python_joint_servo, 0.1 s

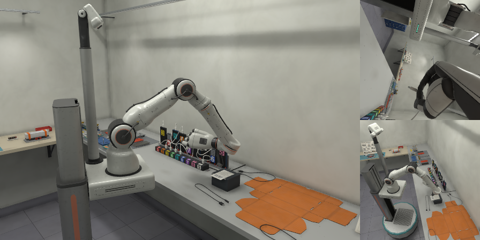R joints 2 51 94 -69 -142 18, 486 228 991, -4 96 -28, -95 5 32, 0, tips 24 56 155, 27 75 157, 10 64 89, -14 61 79, -31 60 72. Torso joints 577. Base. Camera -144 -1293 1538, 35 91 -24, 93 -36 -1
arm.servo_j([0.035, 0.898, 1.632, -1.207, -2.472, 0.319])
arm.gripper.move(0.000)
arm.move_thumb(0.024, 0.056, 0.155)
arm.move_index(0.027, 0.075, 0.157)
arm.move_middle(0.010, 0.064, 0.089)
arm.move_ring(-0.014, 0.061, 0.079)
arm.move_little(-0.031, 0.060, 0.072)
torso.move(0.577)
base.move(0.000, 0.000, 0.000)

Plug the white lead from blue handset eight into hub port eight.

arm.servo_j([0.068, 0.910, 1.738, -1.187, -2.346, 0.325])
arm.move_thumb(0.025, 0.065, 0.151)
arm.move_index(0.028, 0.066, 0.152)
arm.move_middle(0.009, 0.064, 0.089)
arm.move_ring(-0.015, 0.062, 0.079)
